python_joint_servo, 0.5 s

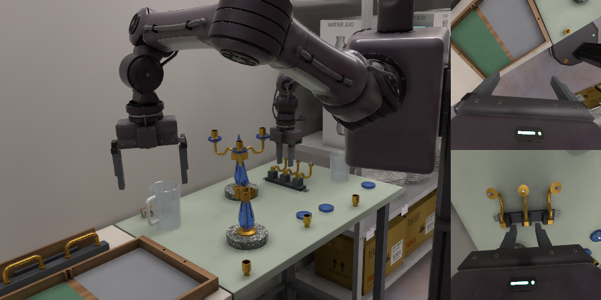R joints 102 70 -125 90 -64 6 40, 454 -433 86, 2 5 -100, -94 34 0, 39. L joints 150 58 -143 106 -84 27 -111, 440 358 318, 0 0 -100, -84 -55 0, 110. Torso joints 711. Base. Camera -75 1038 638, 44 -85 -30, -89 -44 -6
right.servo_j([1.781, 1.226, -2.180, 1.576, -1.120, 0.110, 0.690])
right.gripper.move(0.039)
left.servo_j([2.624, 1.006, -2.500, 1.857, -1.468, 0.476, -1.934])
left.gripper.move(0.110)
torso.move(0.711)
base.move(0.000, 0.000, 0.000)

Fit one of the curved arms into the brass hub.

right.servo_j([1.663, 1.212, -2.132, 1.544, -1.054, 0.080, 0.691])
left.servo_j([2.624, 1.007, -2.497, 1.856, -1.472, 0.476, -1.936])
